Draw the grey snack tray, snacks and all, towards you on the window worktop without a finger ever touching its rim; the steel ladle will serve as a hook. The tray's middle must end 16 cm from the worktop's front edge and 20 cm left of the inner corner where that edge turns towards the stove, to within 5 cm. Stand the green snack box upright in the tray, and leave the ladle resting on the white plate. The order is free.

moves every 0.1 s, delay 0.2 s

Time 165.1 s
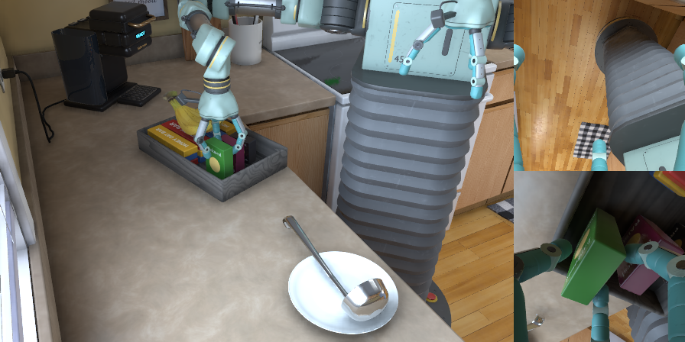C533 R480643496500600500571500570056t500462646i529518646m470518646e464572564 L592581456500600500406500533142t500582647i571459647m429459647e658536439

R501477501
R501458501m499500500
R501442501
R502432501
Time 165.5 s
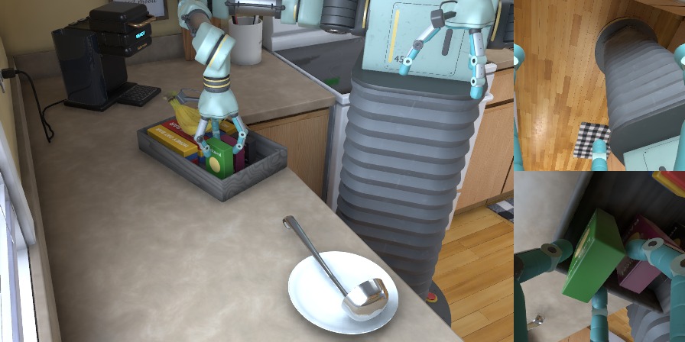C533 R480640496500600500571500570059t500462646i532519647m468519647e464571565 L591581456500600500406500533142t500582647i571459647m429459647e658536439

R502428501
R502434501
R502445501
R502460501
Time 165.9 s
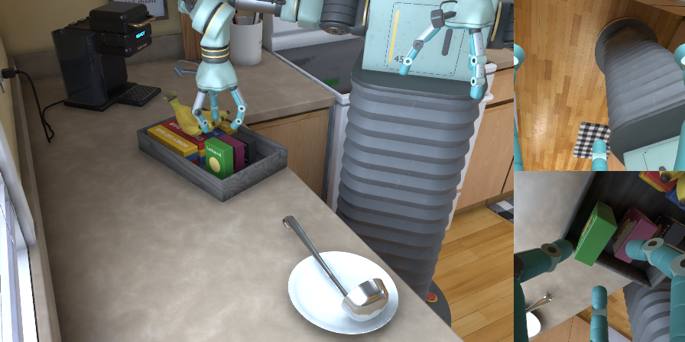C533 R480620496500600499571501570059t500463646i532519647m468519646e465566565 L592581456500600500406500533142t500582647i571459647m429459647e658536439

R502476501
hold
hold
hold
